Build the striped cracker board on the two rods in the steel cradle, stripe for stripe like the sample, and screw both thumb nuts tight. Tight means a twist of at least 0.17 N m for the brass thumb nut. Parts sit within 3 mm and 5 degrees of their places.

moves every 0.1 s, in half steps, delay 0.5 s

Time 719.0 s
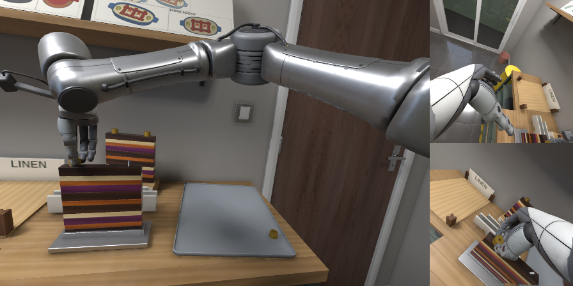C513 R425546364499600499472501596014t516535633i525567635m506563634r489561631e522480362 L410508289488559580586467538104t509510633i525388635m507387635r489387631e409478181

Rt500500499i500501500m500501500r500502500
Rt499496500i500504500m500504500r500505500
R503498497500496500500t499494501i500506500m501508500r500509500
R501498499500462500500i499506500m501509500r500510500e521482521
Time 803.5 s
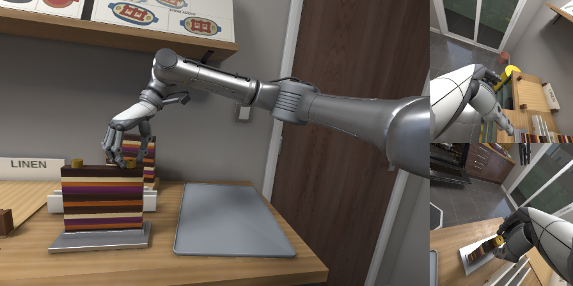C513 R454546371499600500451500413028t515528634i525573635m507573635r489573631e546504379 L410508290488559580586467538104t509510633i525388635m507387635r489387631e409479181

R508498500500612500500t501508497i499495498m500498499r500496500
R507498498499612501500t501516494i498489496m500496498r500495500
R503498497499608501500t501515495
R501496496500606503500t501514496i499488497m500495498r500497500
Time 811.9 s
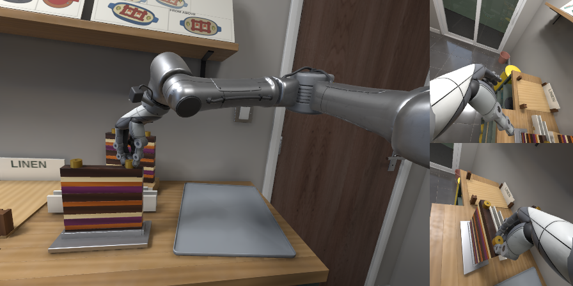C513 R455546370500600499426501567014t516535634i525566636m507564634r488561631e557495381 L411508290488559580587467538104t509510633i525388635m507387635r489387631e409478181

R503498500500436500500t500500499i500502500m500500499e551498518
R507498501500400500500t499496499i500505500m500504499r500505500
R507498501500386500500t499494500i500506500m500506500r500509500
R504498501499386501500m500508501r500510500e588510522
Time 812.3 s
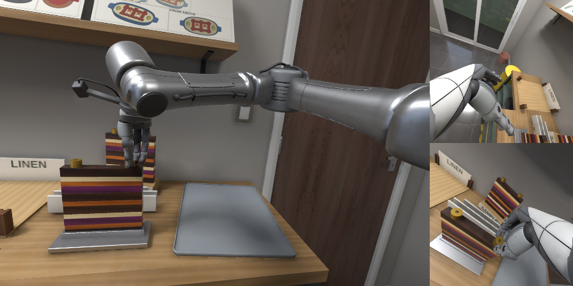C513 R454546370500600500486500599019t515532634i525567635m506566635r488562631e541495376 L410508289488559580586467538104t509510633i525388635m507387635r489387631e409478181

R504498501497386503500t500498500m500504501
R504498501497388503500m500501501
R503498503497392503500t500501500
R503496503497396503500
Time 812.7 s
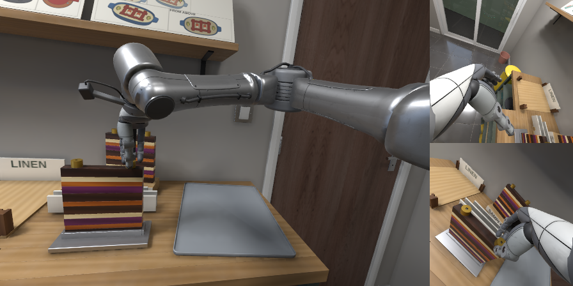C513 R454546370501600500442500581024t515530634i525571635m506569634r488566631e555495381 L410508289488559580586467537104t509510633i525388635m507387635r489387631e409478180

R502496504497398503500
R500496500497398500500
R500496497497392500500
R500496497497388500500t500501500i500498500m500498500r500497500
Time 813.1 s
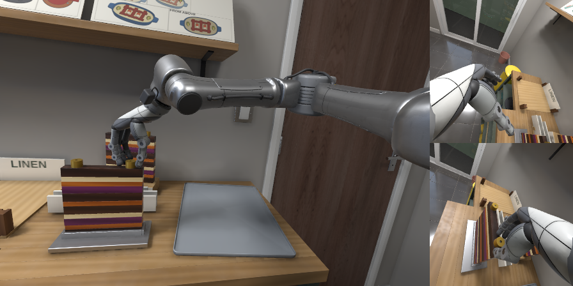C513 R454546370501600501401501514031t515527634i525574635m506575635r488575632e567496383 L410508289488559580586467538104t509510633i525388635m507387635r489387631e409478181

R500498497497386500500t501504500i500495500m500495500r500495500e378524469
R500498494497396500500m500495500r500495500
R501496493499434499500t501504500i499495500m500495500r500494500
R504498496500484497500t500503500i499497500m500495500r500495500
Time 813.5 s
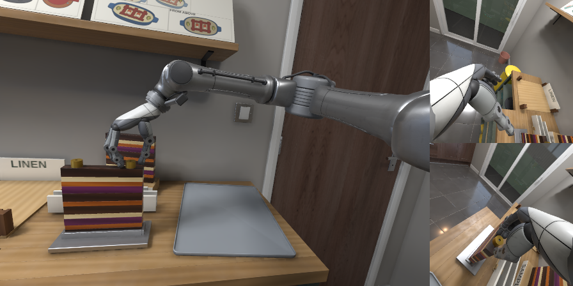C513 R454546371500600501417501444031t515527634i525574635m506574635r488575632e559500382 L410508289488559580586467538104t509510633i525388635m507387635r489387631e409478181

R506498500500544497500t500503500i499500500e536494514
R507500501501590499500t500503501i500501500
R508498500500610500500t500505499i500495499m500499499r500498500
R507496498499614501500t501516495i499488497m500496498r500496500e598472523
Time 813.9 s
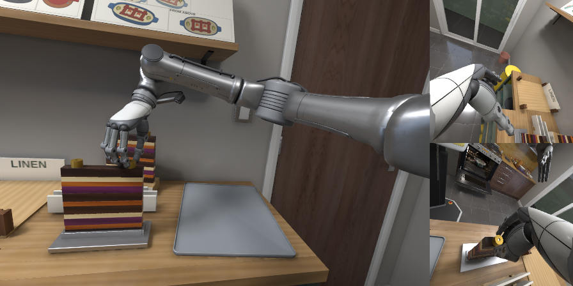C513 R453546371498600500477499403023t515531634i525570635m506570635r488570632e540504377 L410508289488559580586467538104t509510633i525388635m507387635r489387631e409478181

R503498497499610501500t502525490i498483495m500493497
R501498496500606503500t502519493i498488496m500494498
R501498493500602503500t501518494i498488496m500493498r500497500
R501498493500600503500t501516495i498489497m500494498e514504502
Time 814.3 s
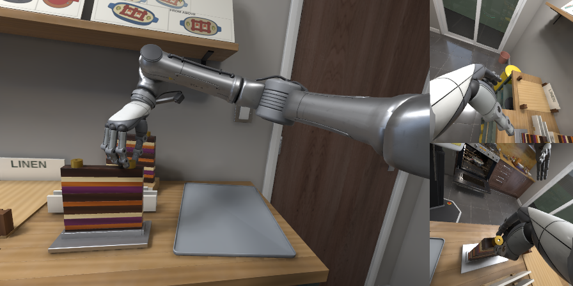C513 R454546371501600501443501418018t516533635i525569636m506566635r488566632e554501381 L410508289488559580586467537104t509510633i525388635m507387635r489387631e409478180

R500498494500602503500t501515495i499490497m500495498
R498498496501608501500t501514496i499491497
R498498496501612501500t501512497i499492498m500496499
R498498496503614500500t501510497i499494498m500497499
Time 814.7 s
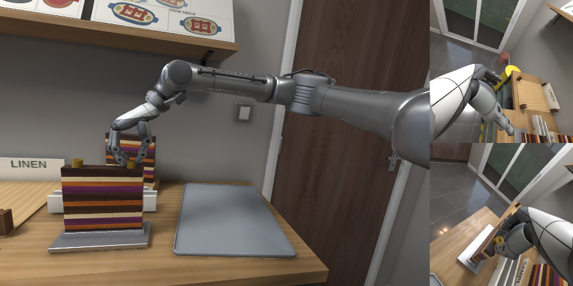C513 R454546371501600500402502481015t516535634i525567635m507565635r488562632e567494383 L410508289488559580586467537104t509510633i525388635m507387635r489387631e409478181

R497498497503614500500t500505498i499497499m500499499
R496498496501614499500t500501500i500501500m500500499e392488465
R497496495503586497500t500501500m500501500r500501500e415478467
R498496496504542498500t500501500i500502500m500501500
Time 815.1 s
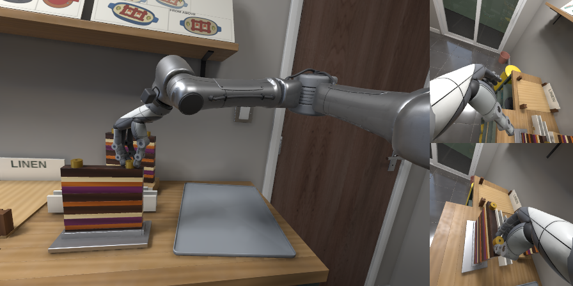C513 R454546370501600499415501553015t516534634i525566635m507564635r488560632e561496382 L411508290488559580586467538104t509510633i525388635m507387635r489387631e409478181

Rt500500499r500502500
Ri500502500m500500499r500503500
Rt499496499i500506500m500505499r500506500
R501498499500496500500t499494500i500507500m500508500r500509500
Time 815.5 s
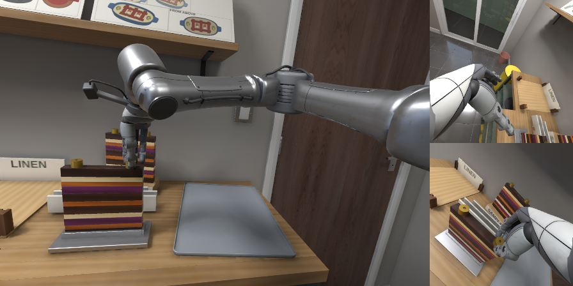C513 R454546370499600499470501596017t516532634i525566635m507565635r488560632e547495378 L410508289488559580586467538104t509510633i525388635m507387635r489387631e409478181

R501498499500460500500i500505500m500508500r500509500
R504498498499418499500t500499501m500503501r500509500
R509498502500392500500r500505500e595508531
R509498502499386501500e595506526
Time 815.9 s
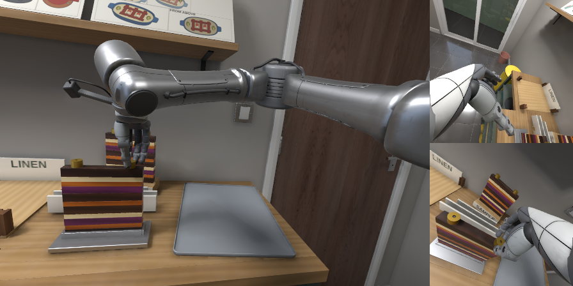C513 R454546370500600500488500599021t515531634i525568635m507567635r488562632e541493376 L410508289488559580586467538104t509510633i525388635m507387635r489387631e409478181

R507498501499386501500e585508519
R504498501497386503500
R503496503497392503500
R503496503497398503500
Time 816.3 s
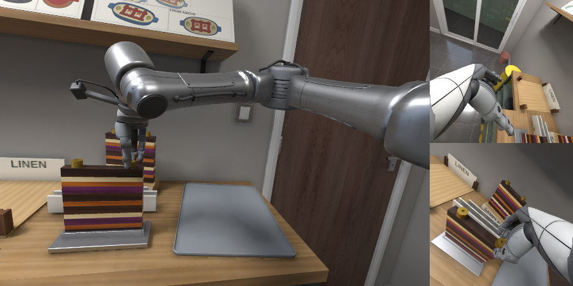C513 R453546369501600500452500588032t515526634i525574635m507575635r488573632e553494380 L410508289488559580586466537104t509510633i525388635m507387635r489387631e409478181

R503496503497400503500
R503496503497398503500
R500496500499396501500
R500498497497390500500
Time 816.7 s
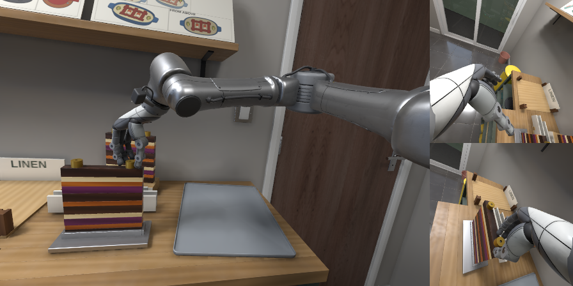C513 R454546370501600501403501526031t515527634i525574635m507574636r488574632e566494383 L410508289488559580586467537104t509510633i525388635m507387635r489387631e409478181

R500498497497386500500t501504500i500497500m500496500r500496500e388534478
R500498497497386500500t501506500i500495500m500495500r500495500
R501496496499406499500t501506500i500495500m500494500r500494500
R503498494499448499500t501505500i500495500m500494500r500494500
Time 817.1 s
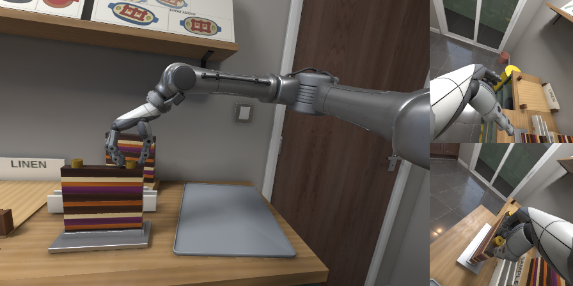C513 R454546371500600501410500455031t515527634i525574635m507574636r488574632e562498382 L410508289488559580586467538104t509510633i525388635m507387635r489387631e409478181

R504498496500504497500t500502499i499498499m500499499r500495500e490492496
R506498500501560499500t501512496i499494498m500498498
R507496501501598499500t502521492i498489496m500497497
R507496501500612500500t502525491i498486496m500495498
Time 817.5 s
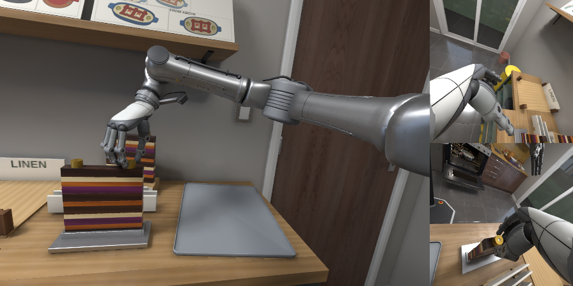C513 R454546371498600500468499405023t515531634i525571636m507570636r488571632e541503377 L410508290488559580586467538104t509510633i525388635m507387635r489387631e409478181

R505496497499612501500t502524490i498484494m500495498e592462517
R504496496500606503500t502524490i498482494r500499500
R501496496500600503500t502524491m499496499
R500496494500598503500t501523491i497483494
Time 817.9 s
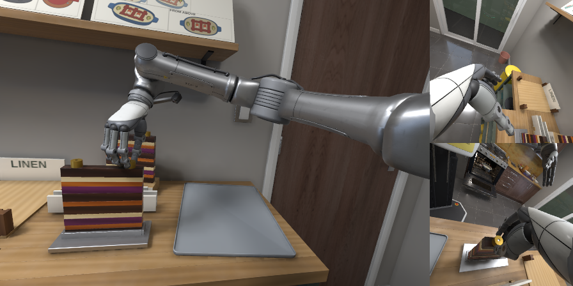C513 R454546370500600501455501411017t516535634i525569635m507567634r488565632e550501380 L410508289488559580586467537104t509510633i525388635m507387635r489387631e409478181

R498498493500598503500t501521492i497485495r500499500e507514504
R498498493501604501500t501519493i498486496m500499500
R497500495501610501500t501518494i498487496
R497500495501614501500t500517494i498488496m501500500
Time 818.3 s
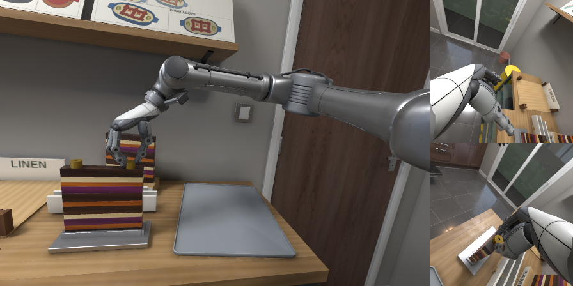C513 R454546371501600500405501468013t516537633i526569635m507564633r488564632e566493382 L411508289488559580586467537104t509510633i525388635m507387635r489387631e409479181

R495500493503614500500t500514496i498490497
R494500495503614500500t500506498i500496499
R494500495504610498500t500501500i501500500m499500500e392496465
R496500496503578497500t500500499i501501500r500501500e417494469
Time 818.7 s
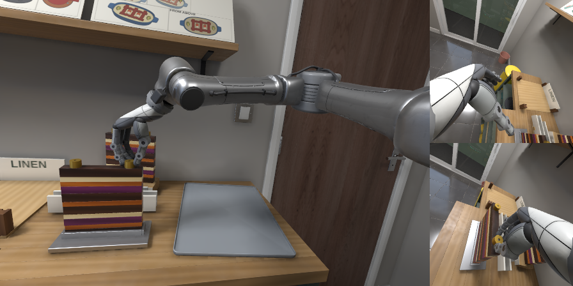C513 R455546370501600499408501539013t516537633i526568635m506563633r488563632e564494382 L411508290488559580587467537104t509510633i525388635m507387635r489387631e409478181

R497500497503532497500i500502500m499501500r500502500
R501498499501472499500t500501499i500502500m500501500
R504498498500420500500t500500499i500503500m500502500r500503500
R507498501499394501500t499496500i500506500m501505500r500507500e591508530
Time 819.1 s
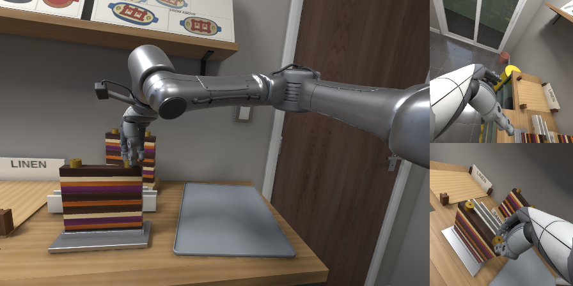C513 R454546370499600499465501594015t516535634i525568635m507564633r488563632e546494378 L411508289488559580586467538104t509510633i525388635m507387635r489387631e409478181

R506498503499386501500t499495500i499504500m501507500r500510500
R504496501499386501500t499495501m501507501
R503498500499386501500m500503501r500504500e569506513
R501498501497390503500t500499501
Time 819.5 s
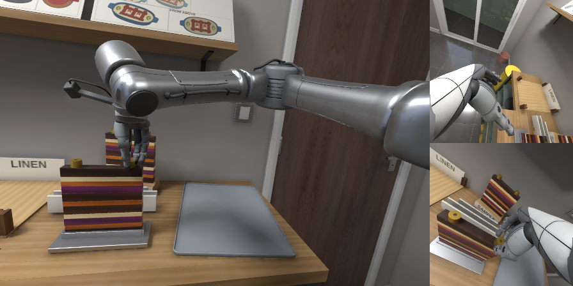C513 R453546370501600500472500596020t516532634i526570635m505567634r488565632e547494378 L410508289488559580586466538104t509510633i525388635m507387635r489387631e409478181

R503496503497394503500
R503496503497398503500t500501500
R501496501497398503500
R500496500496394502500
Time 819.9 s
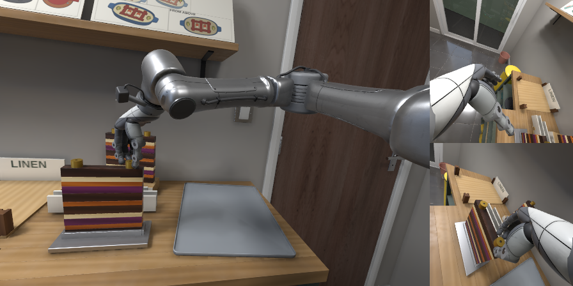C513 R454546370502600501411501546031t515527634i525574635m506574635r488575632e564495382 L410508289488559580586467538104t509510633i525388635m507387635r489387631e409478180

R500498497497390500500
R500498497497388500500t501503500i500498500m500497500r500496500
R501498496499386499500t501505500i500494500m500495500r500494500e380520463
R501496496499406499500t501505500i500496500
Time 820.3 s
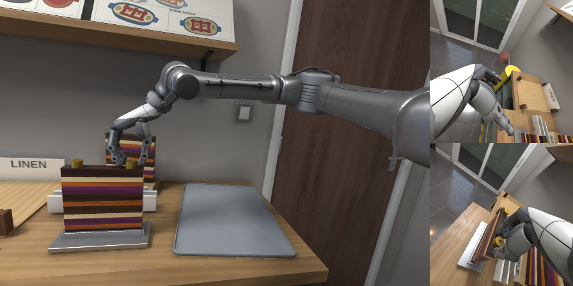C513 R454546370501600501404501473031t515527634i525574635m506574635r488575632e565496383 L410508289488559580586467538104t509510633i525388635m507387635r489387631e409478181

R501496493499448499500t501504500i500496500m500495500r500494500
R504498496500504497500t501504500i500501500m500495500
R506498500500560497500t500504499i500498500m501500500r500496500e555492520
R507498501501598499500t501516495i499491497m500498498
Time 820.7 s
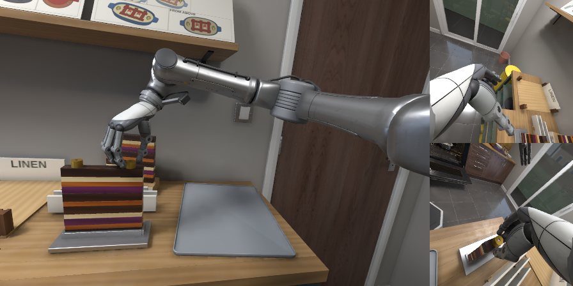C513 R454546371499600501451500413028t515529634i525573635m506573635r488573632e546503379 L410508290488559580586467538104t509510633i525388635m507387635r489387631e409478181

R508498500500612500500t503526490i498484495m500495497
R505498497499612501500t502524490
R503498497500606503500t502523491i498483495m500495499r500499500
R501498496500600503500t502522491r500498500e550458501
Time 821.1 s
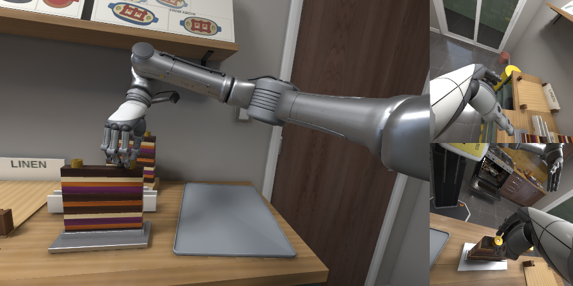C513 R453546370499600500477500403020t516533634i525570635m506567635r488567632e541503377 L410508289488559580586466538104t509510633i525388635m507387635r489387631e409479181

R498498493500598503500t501521492i498484495m500497500
R498498493500598503500t501518493i498487496m500499500e506510503
R498498493500604503500t501516494i498489496m500501500
R497500495501610501500t501514495i498491497m500502500
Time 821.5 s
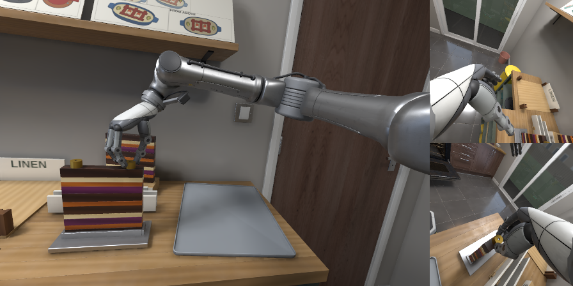C513 R454546371501600501412502452013t517538633i525569635m506564633r488565632e563496382 L411508289488559580587467537104t509510633i525388635m507387635r489387631e409478180

R495498493501614501500t501513496
R495498493503614500500t500511497i498493498
R494500495503614500500t500505499i499497499m500499500
R494500495501612499500t500501500i501500500e392494465
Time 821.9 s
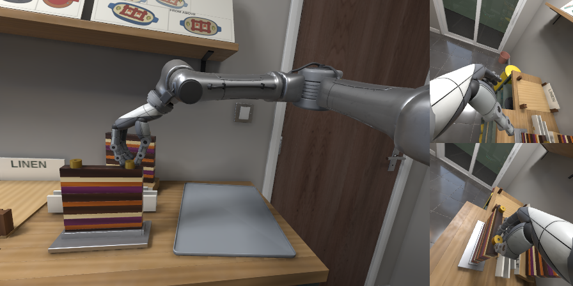C513 R455546370501600500401501511012t516537633i526568635m506563634r488563632e567493382 L411508289488559580587467537104t509510633i525388635m507387635r489387631e409478181

R496500496503578497500t500501500i501501500m500499500r500501500
R498498496504536498500t500501499i501502500m500500499r500502500
Ri500502500m500500499
Rt500500499i500503500m500501499r500503500
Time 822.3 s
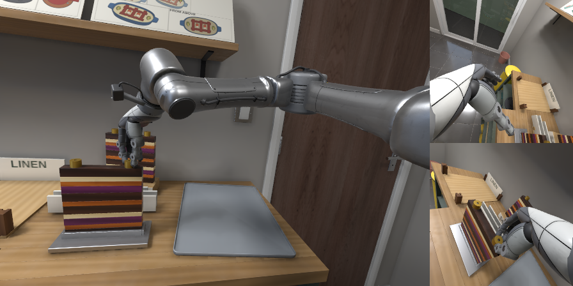C513 R455546370500600499438501579014t516535634i525567635m506565634r488563632e556495381 L411508290488559580586467538104t509510633i525388635m507387635r489387631e409478181

Rt499495500i500506501m500505500r500507500
R499498499500490500500t499494500i499505500m501507500r500509500
R500498500500466500500i499503500m501507501r500508500
R504498501500446500500m500503501
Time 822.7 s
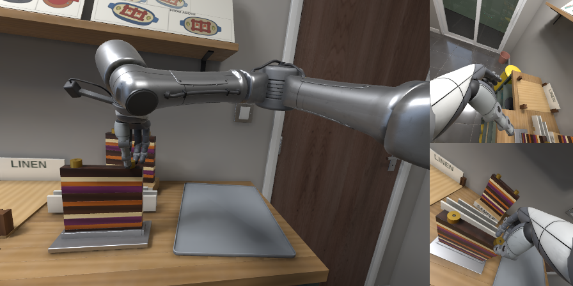C513 R454546370500600500488500599018t516533634i526568635m506566634r488564632e541494376 L410508289488559580586467538104t509510633i525388635m507387635r489387631e409478181

R507498501500438500500
R507500501500446500500
R504502501499470501500
R503504500499490501500
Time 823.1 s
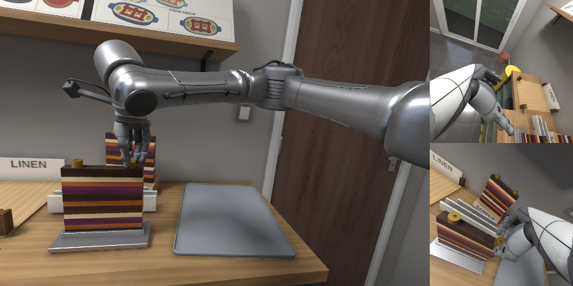C513 R453546369500600500483500599029t515528634i526574635m506573634r488572632e543494377 L410508289488559580586467538104t509510633i525388635m507387635r489387631e409478181

R501502499
hold
hold
Rt500501500i500498500m500498500r500497500
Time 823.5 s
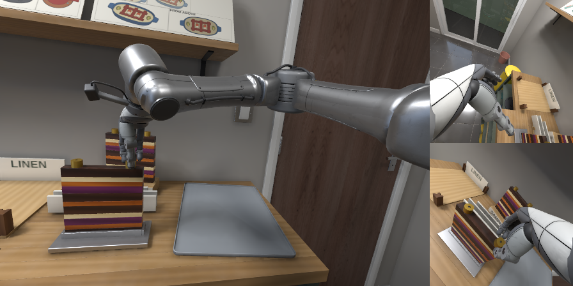C513 R454546370501600501447500585031t515527634i525574635m506574635r488575632e552495380 L411508289488559580587467537104t509510633i525388635m507387635r489387631e409478181

Rt501505500i500494500m500494500r500493500
Rt501508500i500491500m500491500r500490500
Rt502510501i500490500m500489500r500494500
Rt501506501i500495500m500495500r500494500
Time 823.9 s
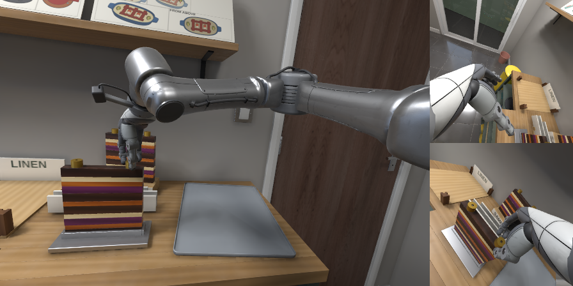C513 R454547370500600500446500584031t515527634i525574635m506574635r488575632e552496380 L410508289488559580586467538104t509510633i525388635m507387635r489387631e409478181

Rt500499500m500499500r500496500
Rt501511496i499495498m500497498r500495500
Rt502522491i498489495m500493496
Rt504532486i497484493m500490495
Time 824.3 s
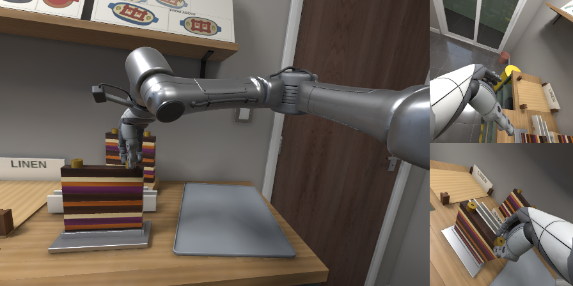C513 R454547370500600500446500584018t515532634i525566635m506567636r488566632e552496380 L410508289488559580586467538104t509510633i525388635m507387635r489387631e409478181

Rt502525491i498487495m500491496
R501498499500516500500t502520493i498489496e486494495
R501498499500554500500t501520493
R501498499500590500500t502520493e418488469
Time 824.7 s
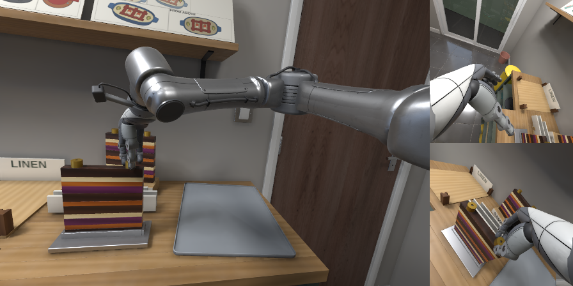C513 R454547370500600500446500584016t516533634i525564635m506566636r488561632e552496380 L410508289488559580586467538104t509510633i525388635m507387635r489387631e409478181

R500500497500604497500t502523491i498488496m499489496e405454453
R501498499501592499500t501514496i499493498m500493498e418432448
R504496498501552499500t500502500i500501500m500499500
R506498500501518499500t500499500i500503500m500500499r500501500
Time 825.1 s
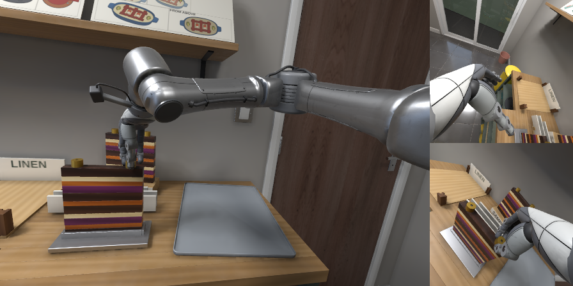C513 R454547370500600500460500592014t516535633i525563635m507567635r488560632e548495379 L411508289488559580586467538104t509510633i525388635m507387635r489387631e409478181

Ri500503500
Rt500499499i500502500m500500499r500502500
Ri500502501r500502500
R503498497t499497500i500504501m500504500r500505500
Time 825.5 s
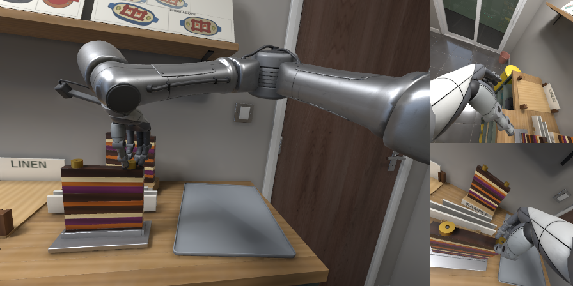C513 R453547370500600500518500598014t516535634i525561634m507568636r488560632e534486371 L410508289488559580586466538104t509510633i525388635m507387635r489387631e409478181

Rt499495501i500506501m500504500r500507500
Rt499496501i500506500m499504500r500509500
Rm500501500r500507500
R503498500500484500500e510486501
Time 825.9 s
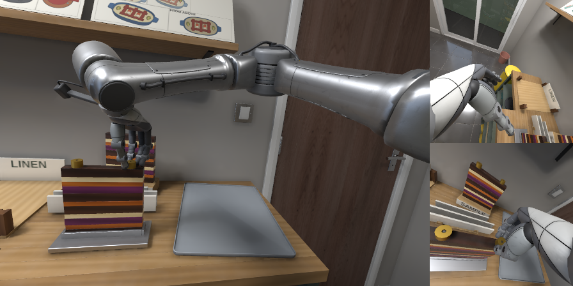C513 R453547370500600500519500598018t516532633i525565634m507570636r488562632e534486371 L410508289488559580586467538104t509510633i525388635m507387635r489387631e409478181

R504498501499446501500i500501500m500499500
R504498501499412501500t500501500e574492531
R509498502499396501500
R507498501500408503500
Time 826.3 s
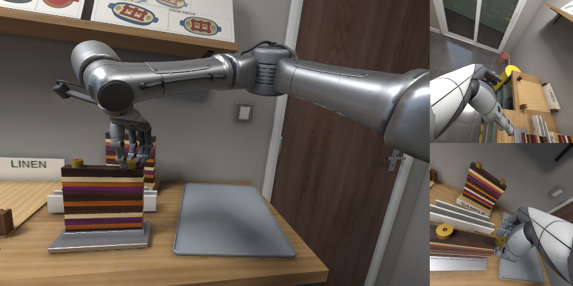C513 R453547369500600500519500598028t515528634i525571635m506574636r488570632e533485370 L410508289488559580586467538104t509510633i525388635m507387635r489387631e409478181

R506498500500448503500
R503500500499482501500
hold
Rt500503500i500498500m500497500r500496500
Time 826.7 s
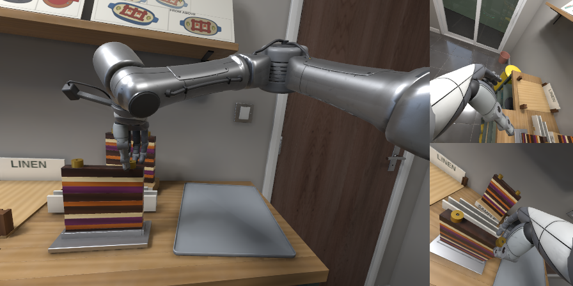C513 R453547369501600500467500594028t515529634i525572635m506573636r488573632e546483375 L410508289488559580586467537104t509510633i525388635m507387635r489387631e409478181

Rt501506500i500495500m500493500r500493500
Rt501509500i500492500m500490499r500494500
Rt501504500i500496500m500494499r500494500
R503498500t500503499i499498499m500499499r500496500
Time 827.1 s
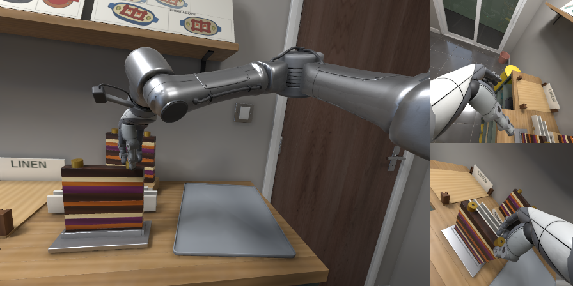C513 R454547370500600500445500584027t515529634i525572635m506573636r488573632e553485378 L410508289488559580586467538104t509510633i525388635m507387635r489387631e409478181

Rt502517494i498492497m500496498
Rt503529489i498485495m500492497
Rt503532486i498485494m499489495
R501498499500516500500t502524490i499490496
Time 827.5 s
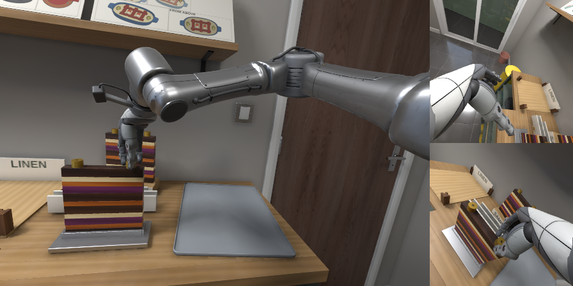C513 R454547370500600500446500584019t516532635i526569636m507567636r488566632e553485378 L410508289488559580586467538104t509510633i525388635m507387635r489387631e409478181

R501498499500556500500t501520493i498491497m499488495r500499500e445490480
R501498499500590500500t502522491i498489496m500487495
R500498497501604499500t502526490i498488496m500486495
R500498497501592499500t501516494i499493497m500492497e415488457
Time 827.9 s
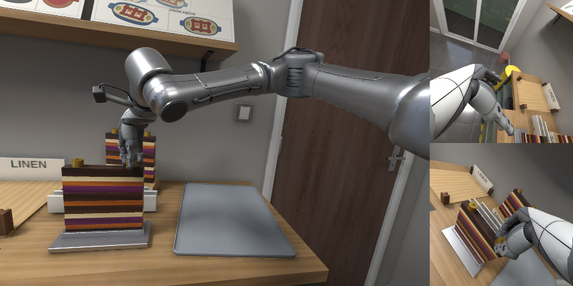C513 R454547370500600500446500584014t516536633i525564634m507569636r488563632e553485378 L410508289488559580586467538104t509510633i525388635m507387635r489387631e409478181

R503498497501554499500t500503499i500499499m499498499
Rt500499500i500501500m499500500r500501500
Ri500502500m499500499r500502500
hold
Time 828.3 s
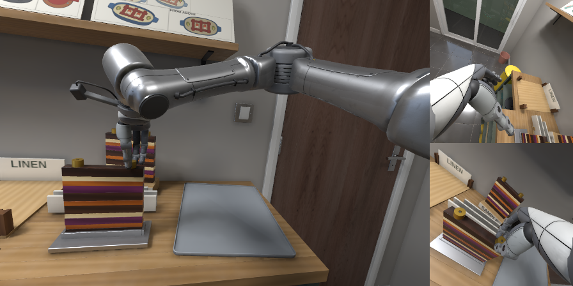C513 R453547370499600500496500600014t516536633i524564634m506569636r488562632e540484373 L410508289488559580586467538104t509510633i525388635m507387635r489387631e409478181

R503498500t500500499i500502500m500500499r500502500
Rt500497500i500504501m500503500r500505500
Rt499496500i500505501m500504500
Ri500503500m500503500
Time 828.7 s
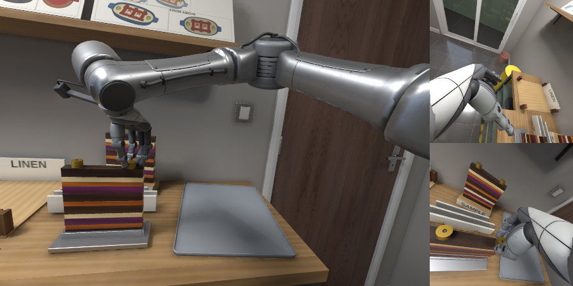C513 R453547370500600500519500598018t516534634i525565634m506571636r488563632e534481369 L410508289488559580586467538104t509510633i525388635m507387635r489387631e409478181

Ri500502500m500500499r500505500
R503498500500484500500t500498500m500498499r500505500
R503498500500446500500i500502501
R506498500500410500500e576500535
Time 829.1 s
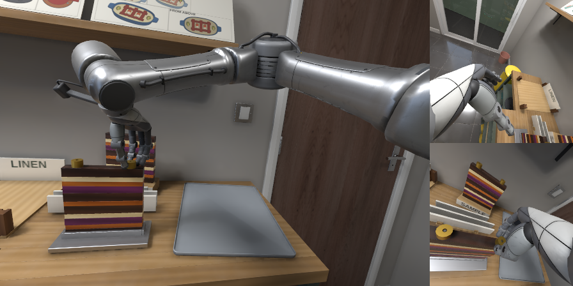C513 R453547370500600500519500598023t516532634i525569635m506574636r488568632e533481369 L410508289488559580586467538104t509510633i525388635m507387635r489387631e409478181

R509498502499396501500
R509498502499408501500
R507498501500448503500t500500501
R503498500500482503500
